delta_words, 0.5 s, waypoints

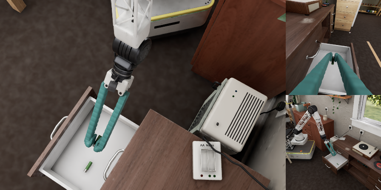R -171 1030 103, -35 69 -64, -87 0 49, 10. Camera 1486, 1 96 27, 100 -1 0

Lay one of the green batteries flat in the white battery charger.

R right 37 up 142 away 8 tipnear 3 ccw 6 tipleft 1 close 2
